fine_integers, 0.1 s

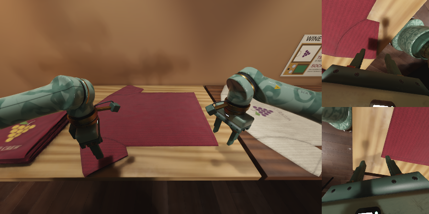R 522 -234 108, -1 0 -100, 91 41 -1, 57. L 467 210 110, 0 0 -100, -91 -40 0, 57. Base. Head 0 36. Camera 211 0 461, 81 0 -58, 0 -100 0
52189,-23353,10764,-16986,-26369,105,5699,46719,21009,11017,26308,-17150,40,5699,0,0,0,12,6202

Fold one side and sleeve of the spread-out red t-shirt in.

54637,-23450,8303,-19041,-25005,30,5099,46475,23210,8761,24960,-19049,30,5099,0,3,1,17,6205
